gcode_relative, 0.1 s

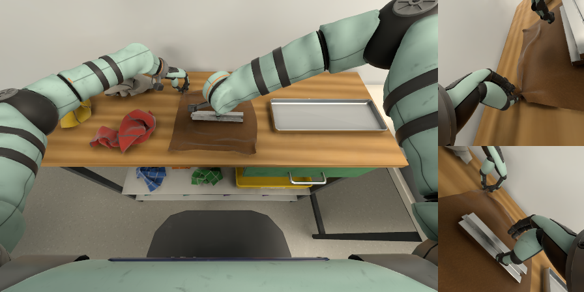R 511 4 900, 3 0 -100, 100 0 3, 47, tips 13 9 105, 18 69 105, 3 69 106. L 631 142 867, 2 -2 -100, -63 78 -3, 0, tips 13 -37 102, 19 -47 105, 4 -45 103. Base. Head 0 55. Camera 127 2 1354, 47 0 -88, 0 -100 0

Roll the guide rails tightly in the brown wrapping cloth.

T1 G91 G1 X6.2 Y-6.0 Z1.0 A-0.1 B0.0 C3.5 S45.2
T2 G91 G1 X0.0 Y-0.3 Z0.0
